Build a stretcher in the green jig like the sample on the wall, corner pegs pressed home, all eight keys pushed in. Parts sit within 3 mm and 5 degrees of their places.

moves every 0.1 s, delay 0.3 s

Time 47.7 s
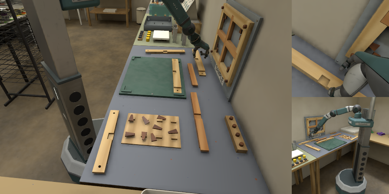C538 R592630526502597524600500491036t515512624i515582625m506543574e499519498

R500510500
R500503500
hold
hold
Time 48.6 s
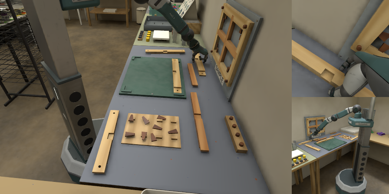C538 R592637526502597524600500491033t515514624i515579625m506543574e494532497

Rt500504500i500496500
Ri500499500
Rt500504500i500501500
Rt500499500i500499500
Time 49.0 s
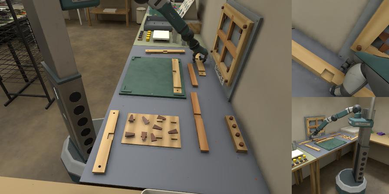C538 R592637526502597524600500491025t516518624i515574625m506543574e494532497

Rt501517497i502481496m500500499
Rt503535488i505464486m500500497
Rt505547479i507455477
R500492500m500500497
R500479500t505548477i508455476m500500497
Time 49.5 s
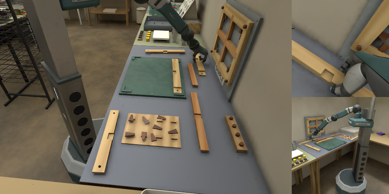C538 R592637526502597524600500491021t516521624i516571625m506543573e494532497

R501466500m500500497
R500459500m500500497
R497452499499499501500
R492445498497496502500t507545478i508453475m500500497
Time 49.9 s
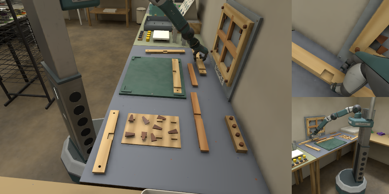C538 R592632526502597524600500491019t515523624i516571625m506543569e499519498

R480453496492490504500
R463473492485482507500m500500497
R451492490482476509500
R448499489482474510500
